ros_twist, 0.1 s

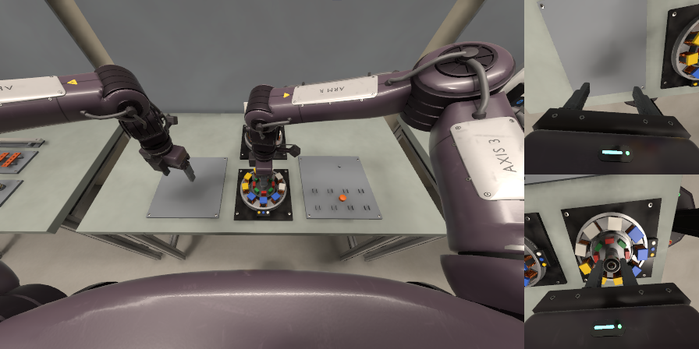R 468 -4 96, -1 0 -100, -100 1 1, 30. L 447 266 143, 1 0 -100, -25 -97 0, 80. Base. Head 0 55. Camera 128 2 610, 56 0 -83, 0 -100 0

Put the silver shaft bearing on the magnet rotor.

right_twist: {linear: {x: 0.003, y: -0.001, z: -0.022}, angular: {x: 0.00, y: 0.00, z: 0.00}}
right_gripper: {position: 0.000}
left_twist: {linear: {x: 0.000, y: 0.000, z: 0.000}, angular: {x: 0.00, y: 0.00, z: 0.00}}
left_gripper: {position: 0.080}
cmd_vel: {linear: {x: 0.000, y: 0.000}, angular: {z: 0.00}}
head: {pan: 0.00, tilt: 0.00}
